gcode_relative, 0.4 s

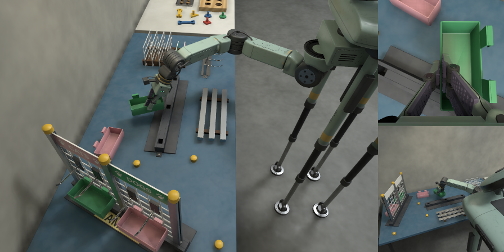R 908 138 110, 45 21 -87, 42 -91 1, 2. Base. Camera 633 956 931, 8 -66 -75, -99 -12 0

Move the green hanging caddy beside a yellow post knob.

G91 G1 X-74.1 Y49.0 Z25.2 A-0.2 B0.2 C5.7 S0.0
